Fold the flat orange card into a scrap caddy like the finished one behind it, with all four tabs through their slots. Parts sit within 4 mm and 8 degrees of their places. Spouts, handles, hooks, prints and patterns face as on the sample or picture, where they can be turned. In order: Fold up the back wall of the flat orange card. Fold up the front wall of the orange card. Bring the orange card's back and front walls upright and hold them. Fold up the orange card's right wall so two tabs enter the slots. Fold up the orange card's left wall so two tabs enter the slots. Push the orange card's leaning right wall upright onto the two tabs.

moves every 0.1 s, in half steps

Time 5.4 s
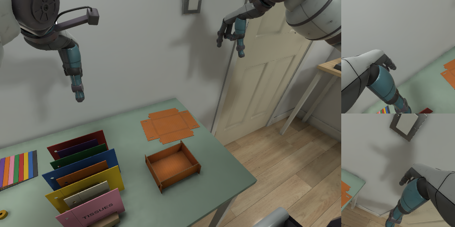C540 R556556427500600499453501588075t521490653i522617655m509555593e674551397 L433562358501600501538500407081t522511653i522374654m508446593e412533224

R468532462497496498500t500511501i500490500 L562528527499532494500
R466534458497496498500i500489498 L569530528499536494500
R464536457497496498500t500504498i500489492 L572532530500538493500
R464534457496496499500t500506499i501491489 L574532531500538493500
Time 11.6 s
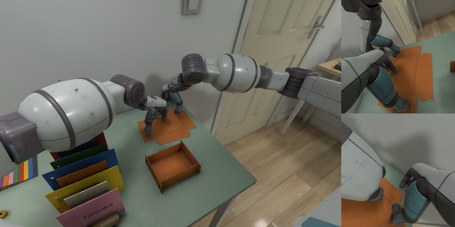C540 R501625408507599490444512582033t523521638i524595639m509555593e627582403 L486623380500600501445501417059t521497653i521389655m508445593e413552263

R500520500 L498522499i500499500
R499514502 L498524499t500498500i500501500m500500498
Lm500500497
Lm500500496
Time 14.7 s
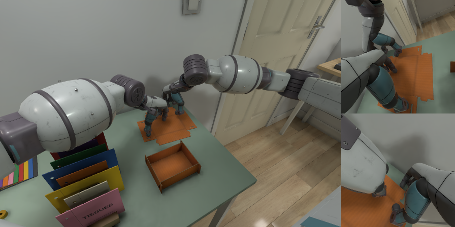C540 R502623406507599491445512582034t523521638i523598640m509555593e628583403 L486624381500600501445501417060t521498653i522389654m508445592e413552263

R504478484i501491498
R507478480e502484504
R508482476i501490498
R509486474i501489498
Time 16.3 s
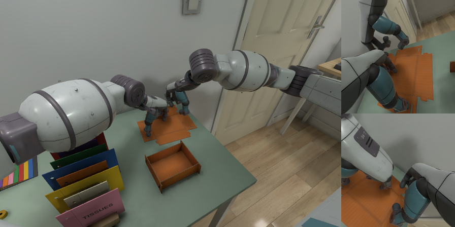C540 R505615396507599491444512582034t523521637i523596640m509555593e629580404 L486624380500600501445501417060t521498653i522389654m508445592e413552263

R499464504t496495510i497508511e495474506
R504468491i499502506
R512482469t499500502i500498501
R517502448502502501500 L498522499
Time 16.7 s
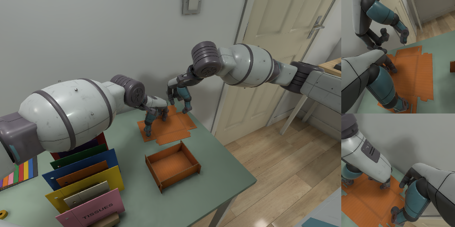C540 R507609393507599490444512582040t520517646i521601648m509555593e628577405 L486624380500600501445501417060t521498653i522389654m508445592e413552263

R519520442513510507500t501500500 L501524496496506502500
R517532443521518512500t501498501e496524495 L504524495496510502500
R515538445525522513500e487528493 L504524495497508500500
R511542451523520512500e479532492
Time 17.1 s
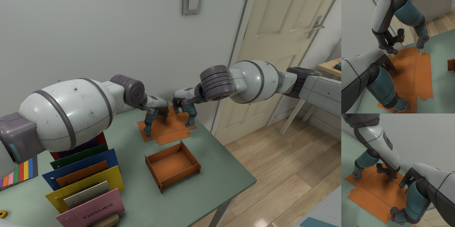C540 R511615380498600505455495589041t522516647i522600648m509555593e628582403 L487624380500600501441501419060t521497653i519388654m508445592e413552263

R506544465514514508500e481530492
R504544478506506505500e491528491
R502538494
R500532500
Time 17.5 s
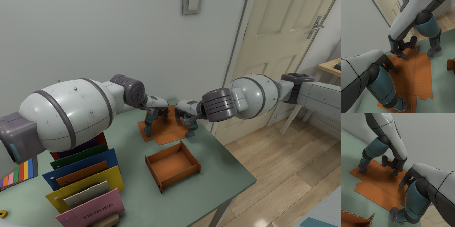C540 R511623376495599510459488590041t522516647i522600648m509555593e626588402 L487624380500600501441501419060t521497653i520388654m508445592e413552263

R498522503
R499516502
hold
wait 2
Rt500499500
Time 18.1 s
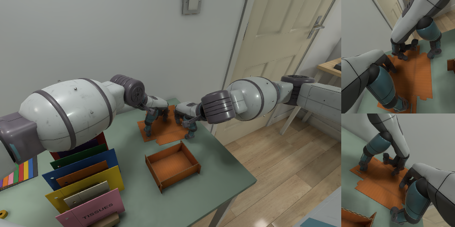C540 R511625376495599510459489590041t521516647i522600648m509555593e627589401 L487624380500600501441501419060t521497653i520388654m508445592e413552263

R499504504501502498500
hold
R498504506
R497504508
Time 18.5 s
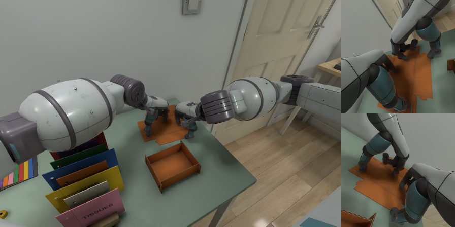C540 R511625377496599510459489591042t522515647i522600648m509555593e626589401 L487624380500600501441501419060t521497653i520388654m508445592e413552263

R497504510
R496504509
hold
hold
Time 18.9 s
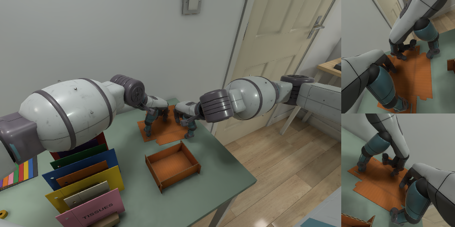C540 R511625377496599510459489591043t521514647i522600648m509555593e626589401 L487624380500600501441501419060t521497653i520388654m508445592e413552263

R499500504
R500496503t500502500
R502498497
R503502492t500502499
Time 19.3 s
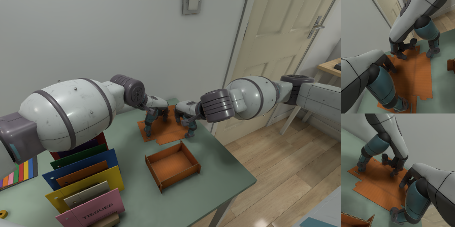C540 R511624377496599510459489591041t522516647i522600648m509555593e626589401 L487624380500600501441501419060t521497653i520388654m508445592e413552263

R501508496
R498510503
R495508511t500499500
R495504514
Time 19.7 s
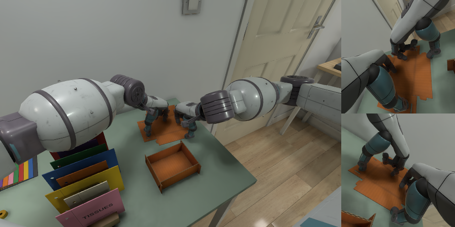C540 R511625377496599510459489591042t522515646i522600648m509555593e626590401 L487624380500600501441501419060t521497653i520388654m508445592e413552263

R495500511
R497496508
R498490506t500502500
R498482506t500503500e499486504
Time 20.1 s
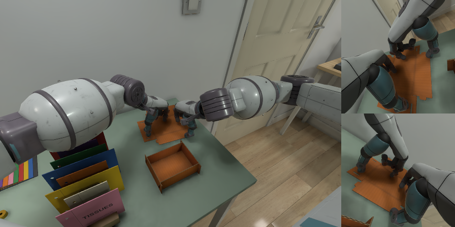C540 R511624378496599510459489591044t522513647i522600648m509555593e626589401 L487624380500600501441501419060t521497653i520388654m508445592e413552263

R496478509e498482506
R493476513t499504500e498482506
R493476517t499504499e498484506
R491476523e498484506
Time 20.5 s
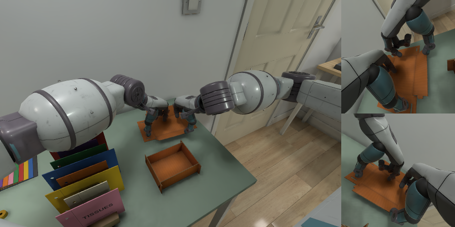C540 R510618380496599510459489591043t522514648i522600648m509555593e626586402 L487624380500600501441501419060t521497653i520388654m508445592e413552263

R490480525t499505498e499486504
R488484526e502490504
R489490529t499505498e502488504
R490494527t500505499
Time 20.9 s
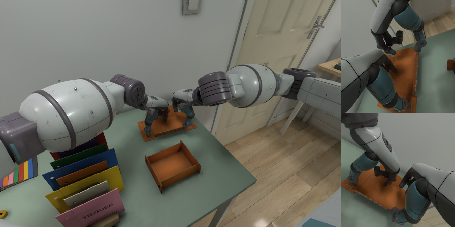C540 R508614384496599510459489591041t521516646i522600648m509555593e625583403 L487624380500600501441501419060t521497653i520388654m508445592e413552263

R491498523
R492502519
R494504515t500501500
R496508512
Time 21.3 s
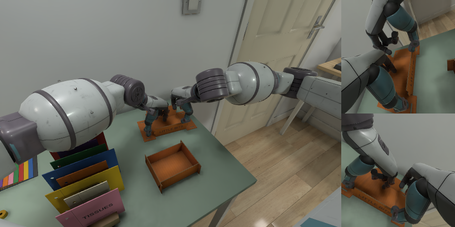C540 R507613387496599510459489591038t521519646i522600648m509555593e625582403 L487624380500600501441501419060t521497653i520388654m508445592e413552263

R496512509t500499500
R497516508
R497516508t500498500
R497516508t501497501
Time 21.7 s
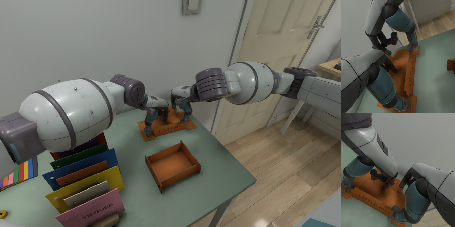C540 R507614388496599510459490591038t521520645i522600648m509555593e626582403 L487624380500600501441501419060t521497653i520388654m508445592e413552263

R497514508t501496502
Rt501495502
Rt501495502
Rt501494502
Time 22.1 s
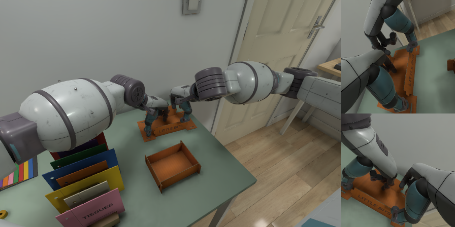C540 R507614388496599509459490591039t521518646i522600648m509555593e626582403 L487624380500600501441501419060t521497653i520388654m508445592e413552263

hold
Rt501494502 Li502501501
R500516503 L500514497497502500500
L500500497t501500501i502500501m500500501e500490500
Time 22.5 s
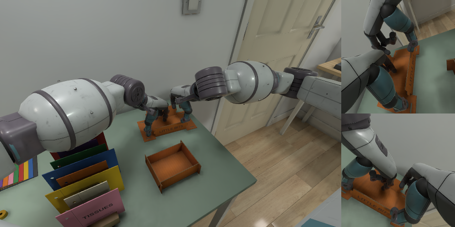C540 R507613388496600509459490591042t521515646i522600648m509555593e626582403 L487624380500600501441500419059t521496653i519387654m508445592e413552263

Rt501496501 L495482496t501502500i502500500e500482497
Rt501497501 L488464496i501500500
R500518500 L483460500498496499500i500499500
Rt501498501 L485464507497488498500
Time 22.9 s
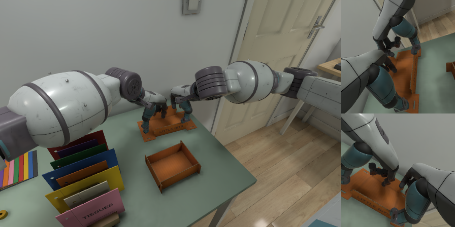C540 R507613388496600509459490591043t521514647i522600648m509555593e626582403 L484617379500600500443500418061t521498653i521387655m508445592e412549261

Rt501499501 L494476515495476494500
L499484522493468493500
Rt502500501 L502492524491462491500
L503492527494462491500e504486518
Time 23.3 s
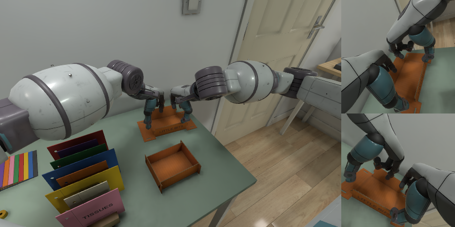C540 R507613388496600509459491591043t521515647i522600648m509555593e625582403 L485613382505600496460498408061t521498653i521386655m508445592e413547263

L505492528494462491500
Rt502499500 L506490526494462491500
L504494525493460493500
L501494523493462493500
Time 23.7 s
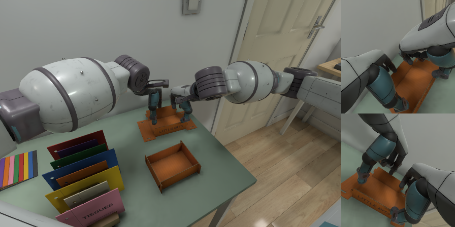C540 R507614388496600509459491591040t521517646i522600648m509555593e626582403 L486611387514599493490495401061t521498653i521386655m508445592e414545267

L496498529491470491500
L491504540487480491500e511496540
L485514538481484489500e515494548
Rt502497501 L483520527475484487500e512494538
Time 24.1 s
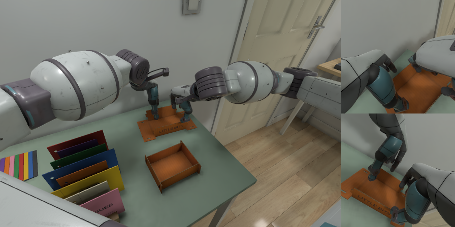C540 R507614388496600509459490591040t522517646i522600648m509555593e626582403 L485612394523596485504484401061t521498653i521386655m508445592e416545275

L492516501480488490500
L505510476
Rt502496502 L513504465501502498500
L514502463506504499500
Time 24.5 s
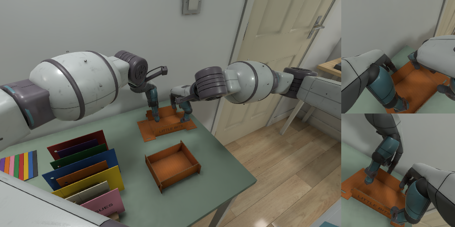C540 R507613388496600509459490591040t522517646i522600648m509555593e626582403 L486613389527594481506478403062t521498653i521385654m508445593e416545275

Rt502496502 L514504471507506500500
Rt502496501 L511502478
Rt502496501 L507502487503504500500i501502500
L504502495i501503500
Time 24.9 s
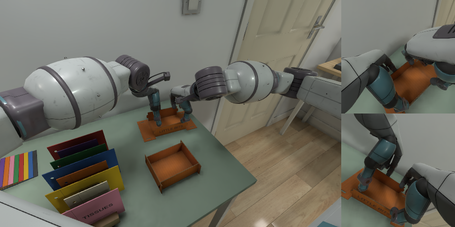C540 R507613388496600509459490591042t522515647i522600648m509555593e626582403 L488613385526595484504482402062t521498653i521385654m508445593e414546270

hold
hold
L499502502
hold
Rt502498501 L500502500503500500500
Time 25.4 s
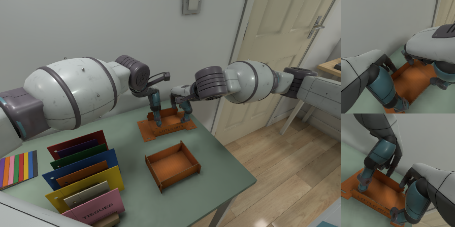C540 R507613388496600509459491591042t522515647i522600648m509555593e626582403 L488613385526595484504482402061t521498653i521386654m508445593e414546270

R499518504 L500506497507498500500i500502501
L501508496510500500500
L501508496510502500500
L500508500509506501500
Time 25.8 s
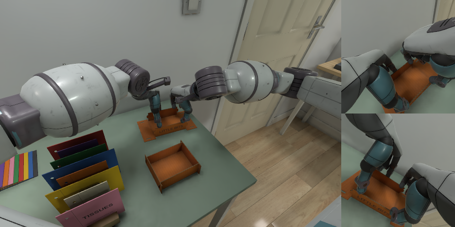C540 R507613388496600509459491591042t522515647i522600648m509555593e626582403 L488614384526596490504489401062t522498653i521386655m508445593e413547266

Rt501499501 L503512502507510500500
L505516506506514499500i501502500e498504496
L504520508508516499500t498497501e500506497
Rt501500500 L504522508508516499500
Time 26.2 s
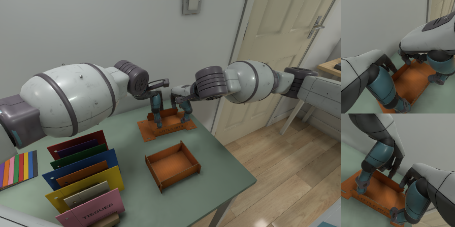C540 R507613388496600509459491591042t522515647i522600648m509555593e626582403 L489614385525596491494492401067t524503653i521387655m508445593e414547267

Lt496493501
L499524502506504499500t495494501
L497522500t496493501i500502500m500500499
Lm500500498
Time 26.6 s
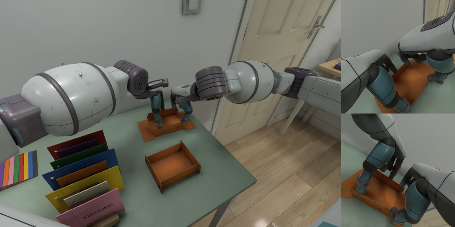C540 R507613388496600509459491591042t522515647i522600648m509555593e626582403 L490614385525596490491492401067t525504653i521387655m508445592e414547267

Lt497493501m500500497
R498516506t501502497i501498497 Lm500500497
R498508503t501506492i502495492 L496520505506504499500
R502498501t501506492i502495492 L499516509503506500500
R509488501503494502500t500503500i500500502m500500499 L499516509
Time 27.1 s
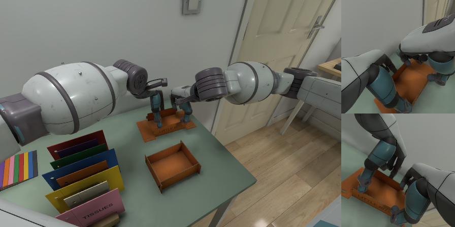C540 R507614388496599509459490591035t523519641i523595641m509555593e626582403 L490614386525596488489490401068t526505653i521388655m508445589e414547269

R518484503503488502500t500501502i500499500m500500497
R524490505503478502500t500502499i500498499 L498512499507502500500
R524496508502470501500t500501497i500500498m500500501e572482500
R528502513502464501500t500500499i500501500
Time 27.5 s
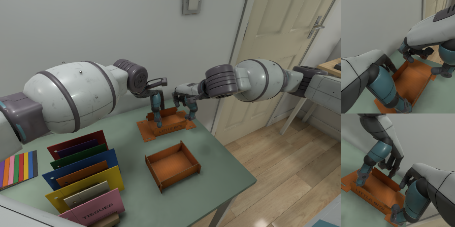C540 R511611388494599511449488585033t523521641i523594641m509555590e636580403 L490614387525596488488490401068t526505653i521388655m508445589e414547269

R531504515502462501500t500500499i500500499m500499500
R529506514499462502500i500500499m500500501
R529510514499466502500i500499500m500500499
R534530515499472502500t500501499i500499500m500500498
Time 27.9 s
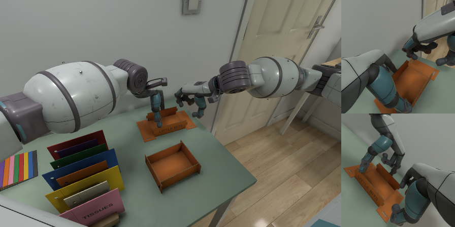C540 R517612391490599510427486567033t523521639i523595641m509554592e653577401 L490614387525596488488490401068t526505653i521388655m508445589e414548269

R535548516499482502500i500499500m500500497e574504477
R528556513499490502500m500500497
R516556509
R505546504t500499499i500501498m500500504 L497514500
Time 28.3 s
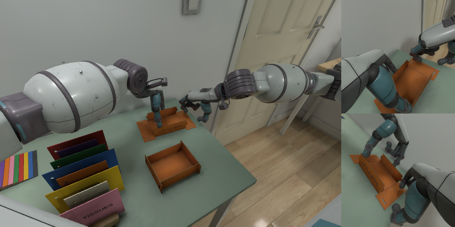C540 R523622393489599509421486560032t523522639i523594641m509555589e664580397 L490614387525596488488490401068t526505653i521388655m508445589e414547269

R499534502
R497522500
R497518500
hold
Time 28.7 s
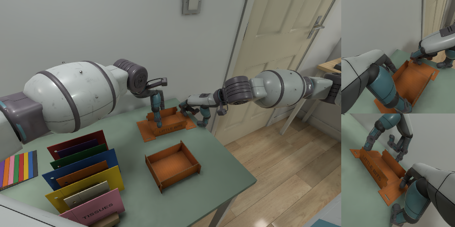C540 R523627394489599508422486560033t523521637i524595639m509554593e665583396 L490614387525596488488490401068t526505653i521388655m508445589e414547269

Rt501500500
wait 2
R496504502
R491504506500498500500
R488504506
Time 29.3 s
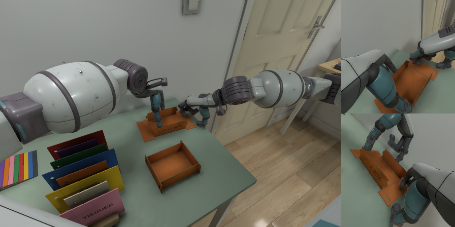C540 R522628394489599508421486560033t523522637i524595639m509554593e664583396 L490614387525596488488490401068t526505653i521388655m508445589e414547269

R488504503500498500500
R492502501
R493504500t501499501
hold
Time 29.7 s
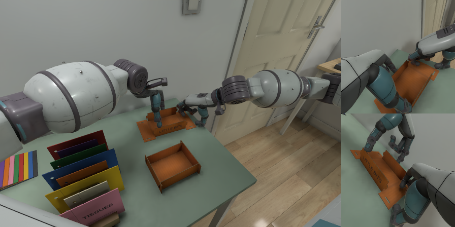C540 R521627394489599508421486559033t522521637i524595639m509554593e663583396 L490614387524596488488490401068t526505653i521388655m508445589e414547269

hold
Rt503500500
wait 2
R494504501t504500500 L496514502506496499500
R494502501 L493514503506494499500
R496498499
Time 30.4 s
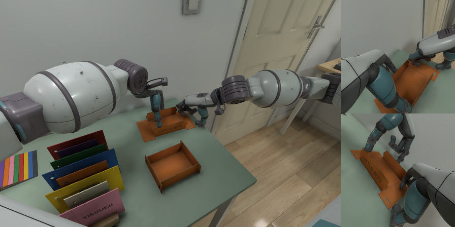C540 R521627394489599508420486559034t522521637i524595639m509554593e662583396 L489614387525596488490490401069t525506653i521388655m508445589e414547269

R496494499t504501500 Lm500500499
R494488498
R491482499
R486478495t504502500 L497514500
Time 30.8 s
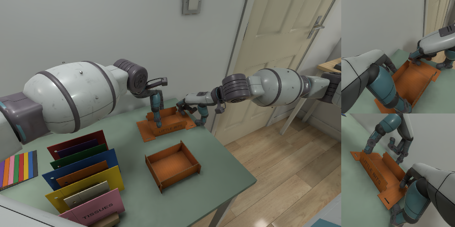C540 R521625394489599508420486559034t523520638i524595639m509554593e662582397 L489614387525596488491490401069t525506653i521388655m508445588e414547269

R483476493
R479476492
R479478495t501501499
R479482495t498500499
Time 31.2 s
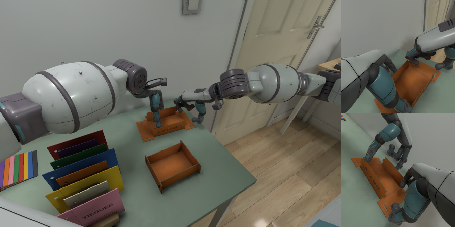C540 R517620392489599508421486559032t526522638i524595639m509554593e657581399 L489614387525596488491490401069t524506653i521388655m508445588e414547269

R482488494
R488494496t498499500
hold
hold
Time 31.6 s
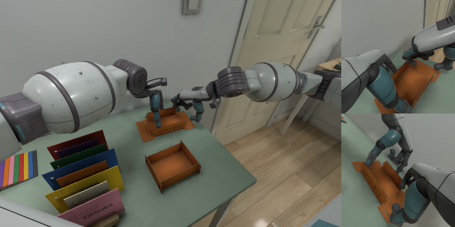C540 R514618391489599508421486559033t524521637i524595639m509554593e654581400 L489614387525596488491490401070t524507652i521388655m508445588e414547269

hold
hold
hold
R499504502
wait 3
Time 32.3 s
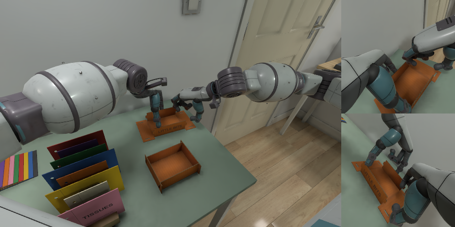C540 R514619391489599508421486559033t524521637i524595639m509554593e654581399 L489614387525596488491490401070t524507652i521388655m508445588e414547269

R511494505e512486501
R525488510
R534500515500502500500
R535520513
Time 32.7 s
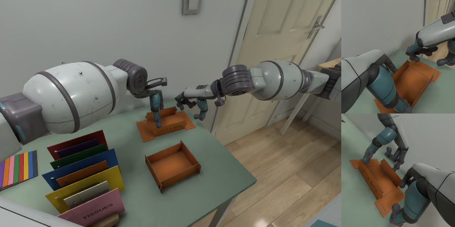C540 R519617393489599508421486560033t524521637i524595639m509554593e659579399 L489614387525596488491490401070t524507652i521388655m508445588e414548269

R523538509
R509544504
R500540503
R500530503
